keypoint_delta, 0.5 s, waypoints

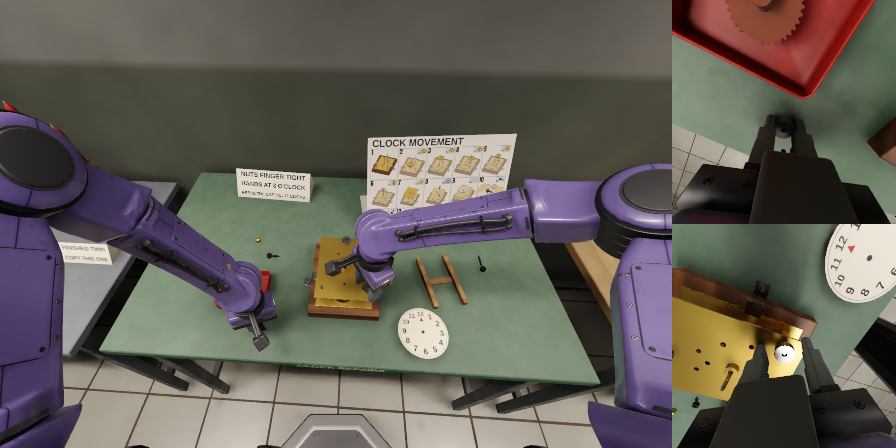R 75 602 307, 0 100 0, 48 0 -88, 44. L -183 681 243, 0 100 0, 96 0 29, 23. Base. Head 0 50. Camera 696, 0 77 64, 100 0 0

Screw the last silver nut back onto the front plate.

R525470490481500484519500516 L500450500478500493522500507 B500500500
